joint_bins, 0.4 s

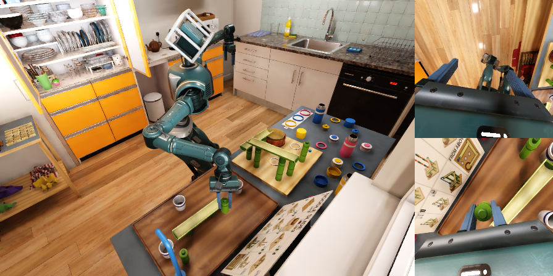R joints 96 124 -101 103 -116 78 -105, 169 -696 158, 0 -37 -93, -100 3 -1, 31. L joints 146 80 -110 119 -63 115 -116, 302 359 388, 1 0 -100, 34 -94 1, 110. Torso joints 365. Base. Camera 131 -1189 896, -2 79 -62, 100 -3 -6

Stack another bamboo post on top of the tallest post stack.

134 97 139 149 132 156 150 56 127 129 128 129 127 127 128 255 130 128 128 128
